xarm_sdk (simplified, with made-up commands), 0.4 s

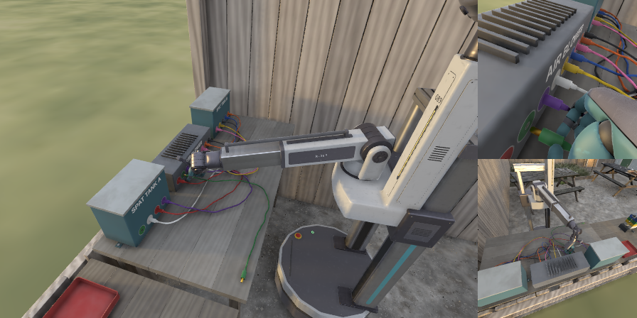R 818 59 39, 42 13 -90, -6 -98 -17, 0, tips 18 36 104, 19 60 104, 7 32 69, -8 28 63, -17 31 55. Base. Camera 398 920 902, 15 -77 -62, -98 -21 2
arm.set_servo_cartesian([818.1, 59.1, 39.0, -169.4, -23.9, -7.7])
arm.set_gripper_position(0)
arm.move_thumb(17.7, 35.7, 103.9)
arm.move_index(18.5, 60.0, 104.4)
arm.move_middle(6.8, 32.0, 69.0)
arm.move_ring(-8.0, 28.2, 63.0)
arm.move_little(-17.2, 31.0, 55.4)
base.move(0.0, 0.0, 0.0)

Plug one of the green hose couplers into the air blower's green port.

arm.set_servo_cartesian([827.6, 57.6, 38.7, -169.3, -24.0, -7.7])
arm.set_gripper_position(4)
arm.move_thumb(18.8, 46.7, 96.4)
arm.move_index(21.4, 47.5, 96.9)
arm.move_middle(6.8, 32.0, 69.6)
arm.move_ring(-8.4, 28.3, 62.2)
arm.move_little(-16.8, 31.0, 56.6)
base.move(0.0, 0.1, 0.0)
